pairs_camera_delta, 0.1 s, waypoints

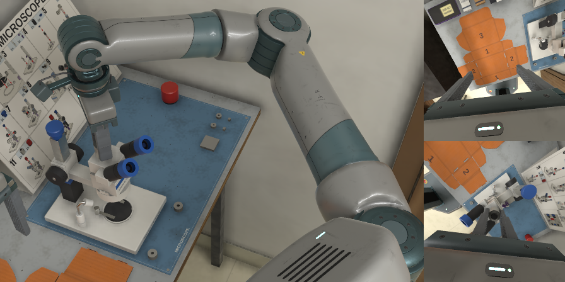R -208 10 1206, -2 64 77, -39 -71 58, 30. L -345 184 989, 0 64 76, 55 -64 54, 128. Base. Camera 1969, 0 -64 -77

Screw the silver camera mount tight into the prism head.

R: position x=+1 y=-1 z=-1 rotation rx=-0.6 ry=+23.5 rz=+27.9 grip=-8 | L: position x=+0 y=+0 z=+0 rotation rx=+0.1 ry=+0.0 rz=+0.0 | base forward=+0 left=+0 turn_left=+0.0
